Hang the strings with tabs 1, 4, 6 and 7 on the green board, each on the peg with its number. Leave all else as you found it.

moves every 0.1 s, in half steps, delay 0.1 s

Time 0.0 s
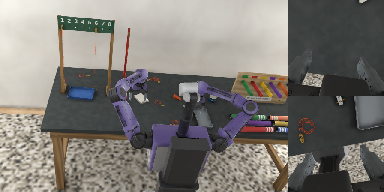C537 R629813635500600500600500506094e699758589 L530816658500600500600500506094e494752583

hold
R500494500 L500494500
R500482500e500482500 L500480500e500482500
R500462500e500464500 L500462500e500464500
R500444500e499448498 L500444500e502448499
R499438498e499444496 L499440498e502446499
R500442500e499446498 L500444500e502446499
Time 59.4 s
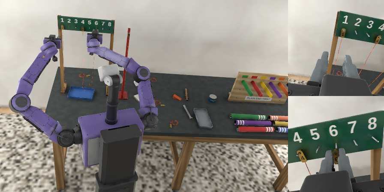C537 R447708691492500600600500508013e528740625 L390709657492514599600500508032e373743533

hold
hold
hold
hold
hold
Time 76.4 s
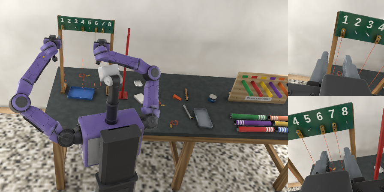C537 R461710663492514599600500508032e543733621 L390709657492514599600500508032e373743533

done
